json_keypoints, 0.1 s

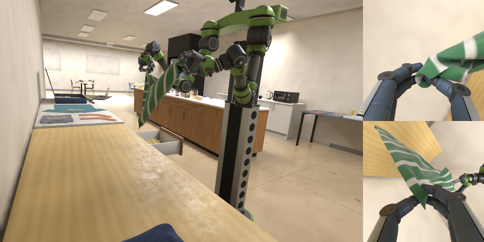R 628 -106 1340, 20 82 -54, -76 48 44, 0, tips 0 -2 141, 12 4 144, -12 5 145. L 660 294 1379, 93 -35 11, -6 -44 -89, 0, tips 0 6 141, 12 -9 145, -12 -9 144. Base. Camera 1131 1012 1309, -56 -81 -21, -83 55 7
{"right": {"points": [604.3, -204.4, 1404.9, 636.1, -110.9, 1336.0, 620.9, -101.4, 1344.8], "thumb": [0.0, -2.5, 141.3], "index": [11.5, 4.2, 144.1], "middle": [-11.5, 5.3, 144.6]}, "left": {"points": [548.3, 336.6, 1365.6, 659.2, 290.0, 1370.2, 660.4, 298.9, 1388.0], "thumb": [0.0, 6.2, 141.2], "index": [11.5, -9.2, 144.9], "middle": [-11.5, -8.7, 144.2]}, "base": [0.0, 0.0, 0.000]}

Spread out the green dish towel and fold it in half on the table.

{"right": {"points": [579.9, -189.1, 1434.9, 631.1, -108.0, 1362.1, 616.5, -95.7, 1368.2], "thumb": [0.0, 15.4, 130.4], "index": [11.5, -9.9, 136.5], "middle": [-11.5, -10.9, 136.1]}, "left": {"points": [548.7, 340.6, 1332.4, 657.2, 288.5, 1330.6, 661.1, 299.8, 1346.6], "thumb": [0.0, -11.5, 131.7], "index": [11.5, 7.4, 137.5], "middle": [-11.5, 7.7, 136.3]}}
